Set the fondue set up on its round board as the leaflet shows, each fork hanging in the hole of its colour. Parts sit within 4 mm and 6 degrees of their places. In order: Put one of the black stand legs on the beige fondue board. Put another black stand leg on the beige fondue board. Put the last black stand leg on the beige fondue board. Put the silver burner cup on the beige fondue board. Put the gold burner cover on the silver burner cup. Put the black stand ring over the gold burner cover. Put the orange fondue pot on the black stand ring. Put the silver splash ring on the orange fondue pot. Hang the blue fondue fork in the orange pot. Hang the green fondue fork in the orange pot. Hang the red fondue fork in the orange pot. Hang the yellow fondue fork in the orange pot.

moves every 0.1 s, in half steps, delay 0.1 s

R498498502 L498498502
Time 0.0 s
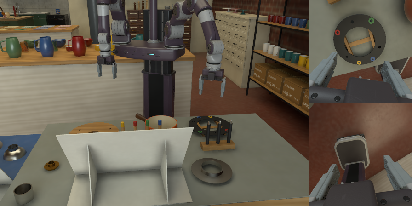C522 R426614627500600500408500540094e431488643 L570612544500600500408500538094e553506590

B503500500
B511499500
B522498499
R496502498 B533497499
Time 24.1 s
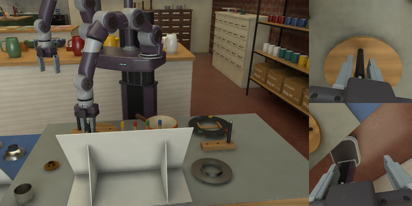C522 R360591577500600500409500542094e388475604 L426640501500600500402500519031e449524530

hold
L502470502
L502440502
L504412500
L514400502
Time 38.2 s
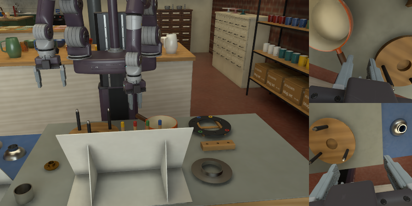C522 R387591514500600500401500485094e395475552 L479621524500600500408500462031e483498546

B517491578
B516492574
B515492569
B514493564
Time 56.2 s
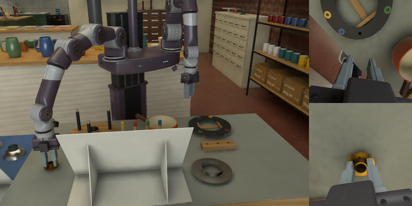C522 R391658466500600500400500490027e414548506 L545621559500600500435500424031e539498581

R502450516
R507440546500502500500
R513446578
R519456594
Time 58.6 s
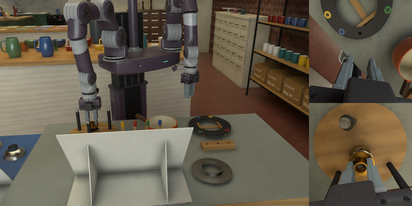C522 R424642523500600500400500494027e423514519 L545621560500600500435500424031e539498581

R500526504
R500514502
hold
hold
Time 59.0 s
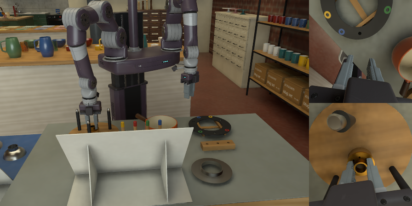C522 R423647523500600500400500494027e422520517 L545621560500600500435500424031e539498581

R500500502500500500516
hold
hold
hold
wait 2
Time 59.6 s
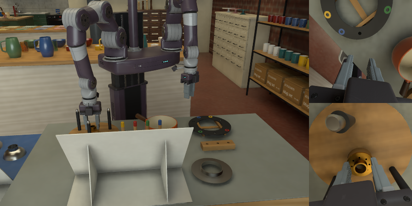C522 R423647523500600500400500495043e422520517 L545621559500600500435500424031e539498581

R502472504 L518506520500496500529
R508446504 L540514536500492500500
R536438504500494500500 L565522543498488500500
R566444503500486500500 L582528539498484500500
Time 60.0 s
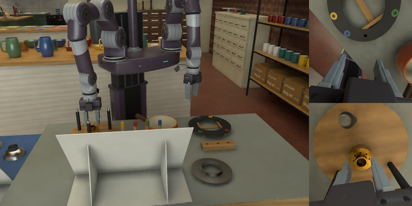C522 R425640523500600500400500494043e423515519 L551623564500600500437500422060e543498581

R590466505500480500500 L594528519500484500500
R602486505500478498517 L600528501500484498500
R606496503500476498500 L600530487500484498500
R608498505500476498500 L590532483500486498500
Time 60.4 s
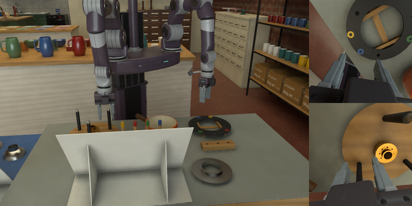C522 R444634523499600500402499480060e442507518 L570630567499600500447499415060e557504583

R608498507500478498500 L562538487500490498500
R608498507500478496500e610498515 L530540496
R606498507500476496500 L510526500
R606498505500476496500 L502508500
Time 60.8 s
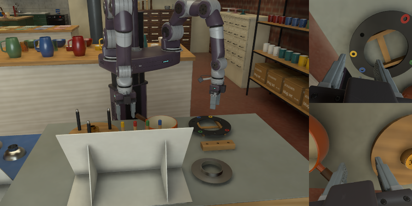C522 R467634524499600500407499464060e467507520 L581638565499600500452500412060e567514582

R606496505500476498500
R608496505500476498500
R608496505500476496500
R608498503500476498500e564504533 Le500500502
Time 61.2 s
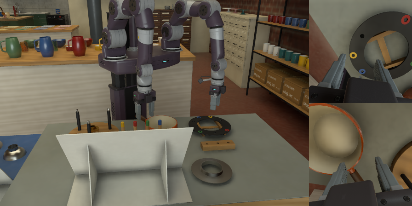C522 R490634525499600500415499448060e486506528 L582638564500600500452500412060e567515581

R610496501500476498500e556506535
R612496501500478500500e552510537
R610496505500478500500
R610496507500476498500
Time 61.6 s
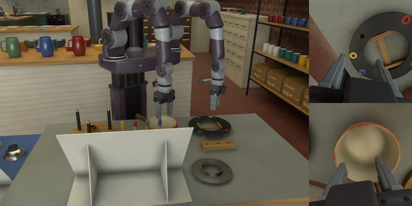C522 R513633525499600500424499434060e499508536 L582638564500600500452500412060e567515582

R608496505500476496500
R608496505502476496500
R610498505502476498500
R610498505500476498500
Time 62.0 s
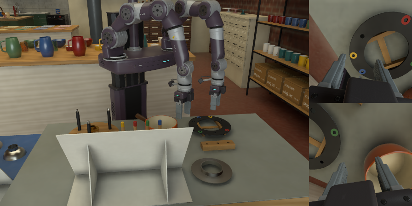C522 R533633525499600500435499424060e508512542 L582638565500600500452500412060e567515582

R608498505500478498500
R600502505500478498500
R570520503500484498500
R536534504500492498500
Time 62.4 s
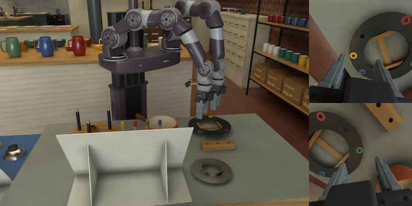C522 R558634526499600500450499413060e517522546 L582638565500600500452500412060e567515582

R514526502
hold
hold
R496498500500500498500
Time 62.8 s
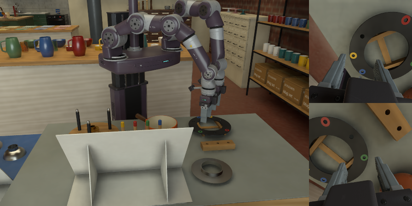C522 R561638526499600500452500412060e519529546 L582638564500600500452500412060e567515582

R498498500
hold
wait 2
R496498500 L496498498
hold
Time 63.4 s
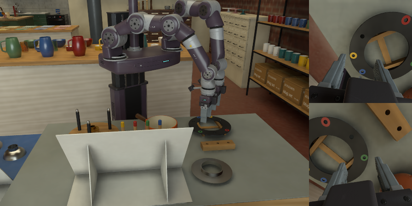C522 R561638526500600500452500412060e519528546 L582638564500600500452500412060e567515582

hold
R498498500
hold
R498512500 L500512504
R498540500 L504540508
R498564502 L506562510
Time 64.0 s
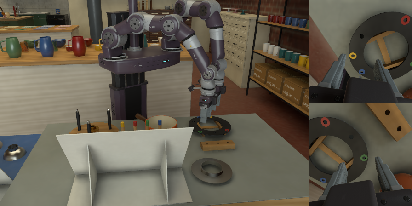C522 R561639526500600500452500412060e519529546 L582639564500600500452500412060e567516581

R500578502 L506574510
R500576502 L504570510
R498564500 L500560506
R496540500 L496540502
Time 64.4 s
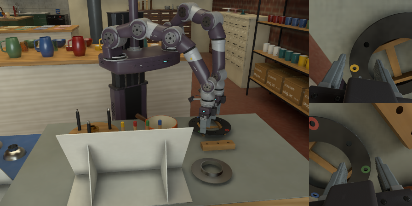C522 R562654526499600500452500412060e521543545 L583654566499600500452500412060e571529579

R496516500
hold
R498498502 L500498500
R498498502500502500460 L500500500500500500460
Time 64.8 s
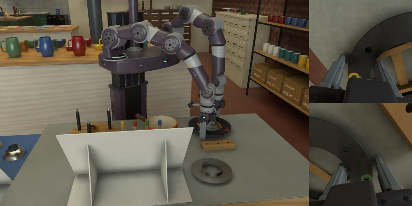C522 R561660526500600500452500412060e521549545 L583659566500600500452500412060e572534579

R498498500500502500460 L498498500500500500460
R498498500500500500460 L498496500500500500460
R498498500500500498490 L500498502500500500490
R498498500500500498490 L500496502500500498490
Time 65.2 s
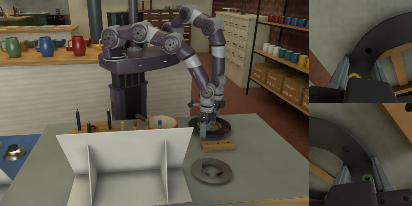C522 R561660526500600500452500413045e521549545 L583660566500600500452500412044e572534578

R498498500500500500490 L498496502500500498490
hold
hold
hold
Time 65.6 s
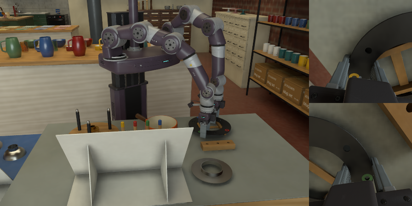C522 R561660526500600500452500412045e521549545 L583660566500600500452500412044e572534578

hold
hold
R496480500 L500478500
R496458500 L500456500
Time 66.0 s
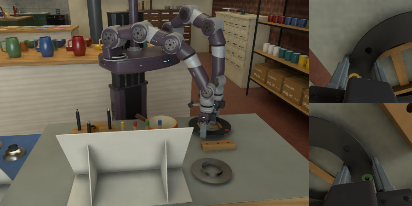C522 R561660526500600500452500412045e521549545 L583660566500600500452500413044e572534578

R496434500 L500434500
R496420502 L498420502
R496416502 L498414502
R496416500 L498416500
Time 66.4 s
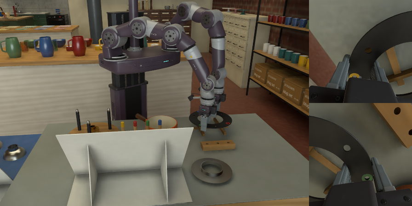C522 R562648526500600500452500412045e520537545 L583648566500600500451500413044e570523581

R496432500 L498432498
R496452500 L498452500
R498474500 L500474500
R498488500
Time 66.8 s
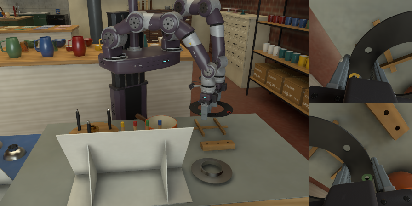C522 R561635526500600500452500412045e518526546 L583634566500600500451500413044e567511584

hold
hold
hold
B496496500
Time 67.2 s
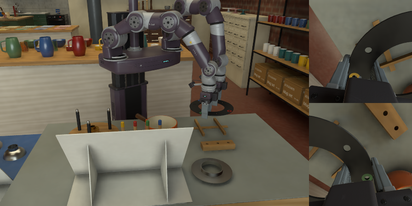C522 R562634526500600500452500412045e518525546 L583633566500600500451500413044e567510584

B488488500
B479479500
B471472501
L490490502 B464465501
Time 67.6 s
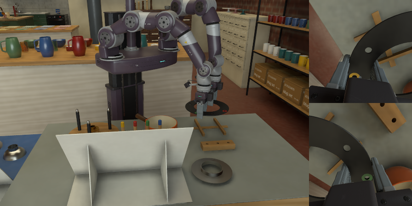C522 R554634527500600500452500412045e512524547 L575634568500600500451500413044e560510585

B458459501
L498496502500496500500 B455456500
L498496500 B453454500
B453454501
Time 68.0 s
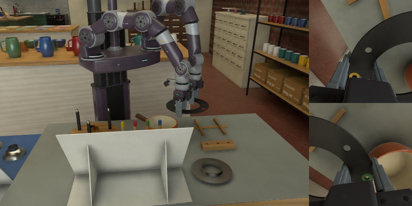C522 R528633532500600500453500412045e488524552 L550633572500600500451500413044e537510590

B455455501
B458459501
B462463500
B469469500
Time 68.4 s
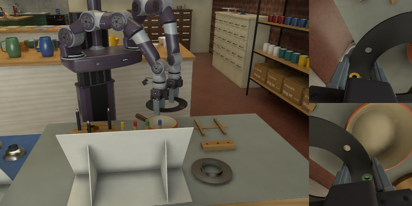C522 R502633536500600500453500412045e462525556 L524633577500600500452500412044e510510594

B477477500
B485486501
B493494500
hold
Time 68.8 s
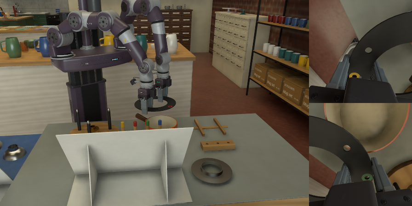C522 R490633538501600500453500412045e447525558 L511633579500600500452500412044e496511597

hold
L500496502
hold
hold
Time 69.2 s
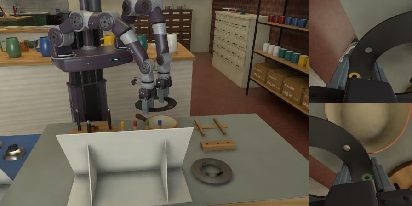C522 R491634538500600500453500412045e447525559 L512634579500600500452500412044e495511597

hold
hold
hold
R476488492 L476490492500500498500
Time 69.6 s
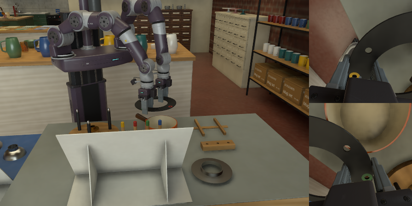C522 R490634539500600500453500412045e447525559 L512633579500600500452500412044e495510597

R450480485 L452480485
R426472475 L428472477
R412470469498504500500 L414470469502500500500
R404468465 L408470467
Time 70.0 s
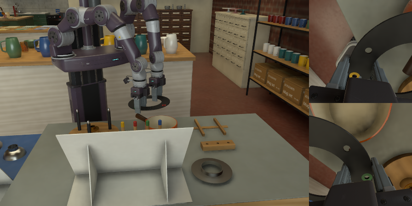C522 R479630535501600500453501412045e443518556 L501630575501600500451500413044e489507595

R404470465500504504500 L408470469502500502500
R404472467500504504500 L408474469502502502500
R404476465 L408478469
R404480465498504502500 L406480471
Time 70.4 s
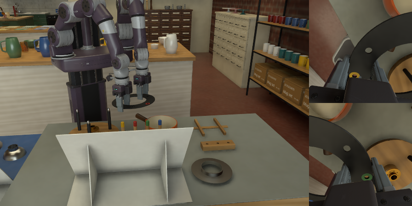C522 R459625528501600501451501413045e432508550 L482624567501600500450500414044e474502591

R404484465 L406484471500502502500
R404488463498504502500 L406490471
R408492465498504502500 L410494471500502502500
R426496471498504502500 L426496479
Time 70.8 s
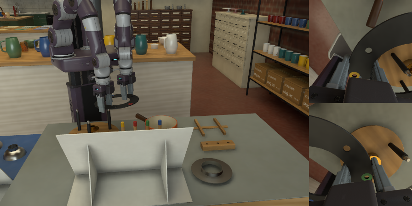C522 R439622520500600501450501413044e421502544 L462622559501600500449501414044e460501588

R446498479 L446498487
R474498488498504502500 L472498496
R492496496
hold
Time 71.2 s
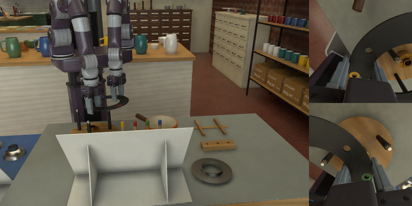C522 R429622517500600501450501414044e413501540 L452622555501600501448501414044e453502586

hold
R484498482500504502500 L480498492500500502500
R462498464500504506500 L460500474502500506500
R445498451502504508500 L444500463504500508500
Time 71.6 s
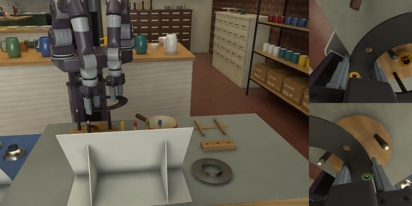C522 R426622515499600501450500414044e412501539 L450622553499600501448500415044e452503585

R441498447502502510500 L437500457504498510500
R449500451500502508500 L444504463502498510500
R462506464500504506500 L458510474500500508500
R480512480 L478516490
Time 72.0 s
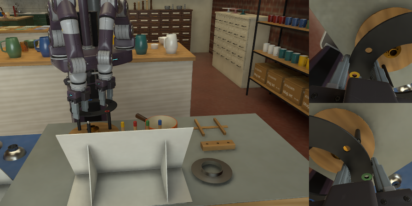C522 R414623505493600504450500413044e406503533 L438623543494600504449501414044e447508581

R496520490498504502500 L492522500498500504500
R502524496 L500526506
R504526496 L500526506
R502526496 L500526508
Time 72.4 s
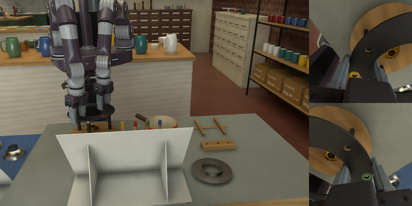C522 R413628504491600504450499413044e406507530 L436629542493600504449499414044e445512578

R502522498 L500524508
R502512498 L502514508
R504502498
hold
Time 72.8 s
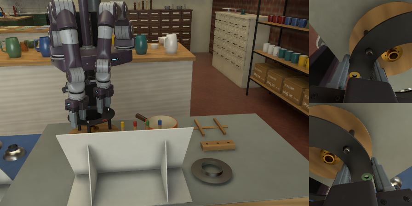C522 R412632504492600504450499413044e406511528 L436632542492600504448499414044e445516577

hold
R504502498498504500516 L502506508500502502516
hold
hold
